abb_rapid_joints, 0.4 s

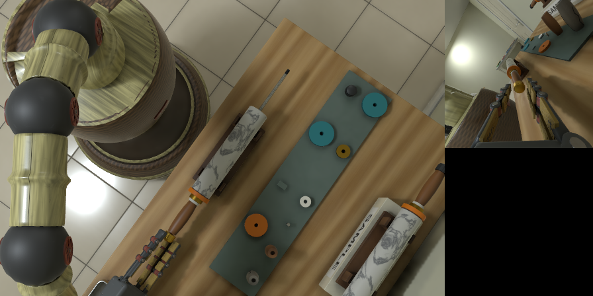R joints 56 53 23 74 36 102 69, 408 -265 67, 3 98 -21, 61 -19 -77, 37. Torso joints 239. Base. Camera 467 -99 1352, -6 7 -100, 83 56 -1
MoveAbsJ [55.5,52.8,23.4,74.1,36.3,101.6,69.2], vmax, fine, tool0;
g_MoveTo 37.3;
Set_torso [238.8];
Set_base [0.0,0.0,0.0];

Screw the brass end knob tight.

MoveAbsJ [55.4,51.6,26.5,71.7,36.4,102.3,18.4], vmax, fine, tool0;
